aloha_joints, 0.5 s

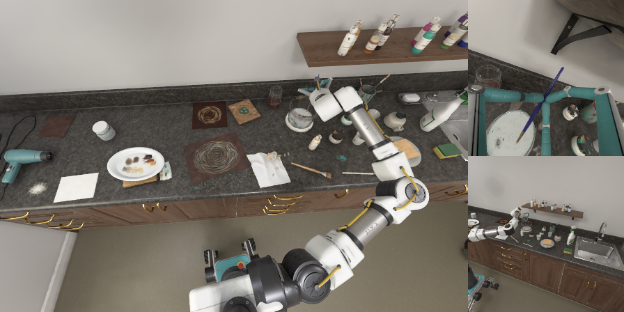R joints 120 72 -99 86 -127 55 -42, 769 -578 1121, 81 -38 -44, -43 -90 0, 3, tips 0 -11 166, 5 3 167, -5 3 167. Torso joints 269. Base. Camera 135 -26 1775, 47 -10 -88, -23 -97 -1
[2.095, 1.263, -1.735, 1.496, -2.224, 0.958, -0.732, 0.02, 0.000, -0.011, 0.166, 0.005, 0.003, 0.167, -0.005, 0.003, 0.167, 0.269, 0.000, 0.000, 0.000]

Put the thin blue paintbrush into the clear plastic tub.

[1.984, 1.141, -1.781, 1.238, -2.006, 0.910, -0.878, 0.00, 0.000, -0.008, 0.165, 0.001, 0.000, 0.165, -0.002, 0.001, 0.164, 0.270, 0.000, 0.000, 0.000]
